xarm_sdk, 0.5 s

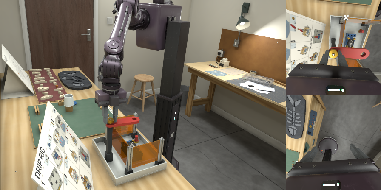R 504 -183 393, 0 0 -100, 0 -100 0, 110. L -227 730 209, 0 1 -100, -44 -90 -1, 28. Base. Camera -758 1318 655, 51 -77 -39, -81 -58 8
right.set_servo_cartesian([504.0, -182.7, 393.1, 180.0, 0.1, 0.0])
right.set_gripper_position(850)
left.set_servo_cartesian([-226.5, 729.9, 208.7, -179.5, 0.4, -26.3])
left.set_gripper_position(218)
base.move(0.0, 0.0, 0.0)

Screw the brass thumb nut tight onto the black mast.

left.set_servo_cartesian([-227.2, 729.7, 208.0, -179.6, 0.4, -26.2])
left.set_gripper_position(311)
base.move(0.0, -0.1, 0.0)
